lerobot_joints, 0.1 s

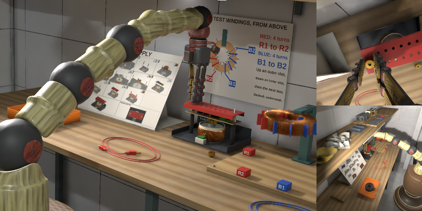R joints -4 56 1 31 0 93 -160, 839 55 148, -1 0 -100, -28 -96 1, 22. Torso joints 28. Base. Camera -681 -995 585, 76 60 -25, 63 -77 6
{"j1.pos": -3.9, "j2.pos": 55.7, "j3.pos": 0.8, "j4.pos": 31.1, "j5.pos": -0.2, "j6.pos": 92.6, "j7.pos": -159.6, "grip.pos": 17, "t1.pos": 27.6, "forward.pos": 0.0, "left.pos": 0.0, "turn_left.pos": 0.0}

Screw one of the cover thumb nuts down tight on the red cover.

{"j1.pos": -3.9, "j2.pos": 55.5, "j3.pos": 0.9, "j4.pos": 31.3, "j5.pos": -0.2, "j6.pos": 92.5, "j7.pos": -159.7, "grip.pos": 7, "t1.pos": 27.6, "forward.pos": 0.0, "left.pos": -0.1, "turn_left.pos": 0.0}
